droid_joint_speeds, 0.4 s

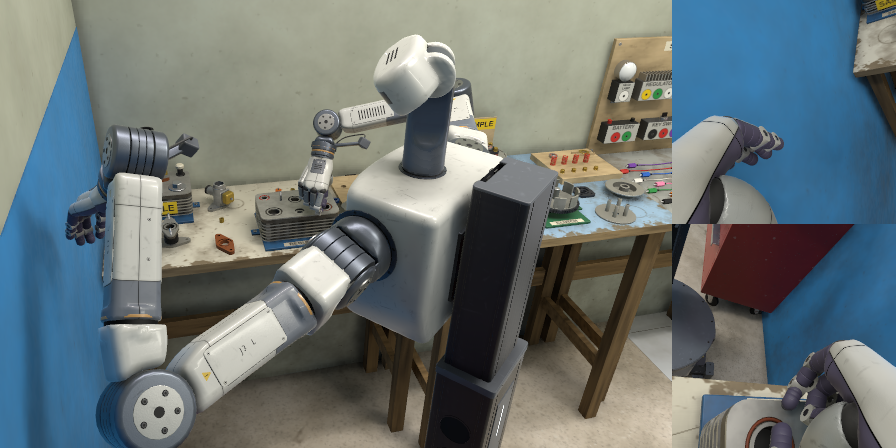R joints 99 64 -112 101 130 -69 -87, 448 -262 78, 0 0 -100, -35 94 0, 4, tips 17 33 106, 18 61 108, 6 43 71, -10 41 64, -21 39 57. L joints 24 81 27 127 93 -106 32, 366 389 339, 0 0 -100, -100 4 0, 96, tips 15 12 123, 21 -106 124, 4 -106 125, -13 -107 122, -28 -104 102. Torso joints 653. Base. Camera -361 863 879, 48 -71 -52, -82 -58 3

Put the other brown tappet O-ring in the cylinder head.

[0.15, 0.01, -0.01, 0.02, 0.06, -0.10, 0.07, 0.96, 0.000, 0.000, 0.000, 0.000, 0.000, 0.000, 0.001, -0.001, 0.002, 0.000, -0.001, 0.004, 0.000, 0.001, 0.002, 0.00, 0.01, -0.01, 0.00, 0.00, 0.01, 0.00, 0.00, 0.000, 0.000, 0.000, 0.000, 0.000, 0.000, 0.000, 0.000, 0.000, 0.000, 0.000, 0.000, 0.000, 0.000, 0.000, -0.001, 0.000, 0.000, 0.000]
